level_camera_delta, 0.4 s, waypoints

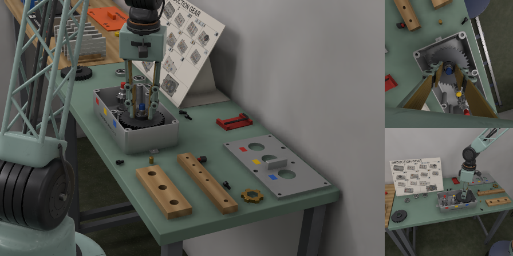R -103 775 1591, 0 100 0, -100 0 8, 38. Base. Camera 869, 2 46 89, 100 -5 0

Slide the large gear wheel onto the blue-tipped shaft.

R500505500500500500490 B500500500
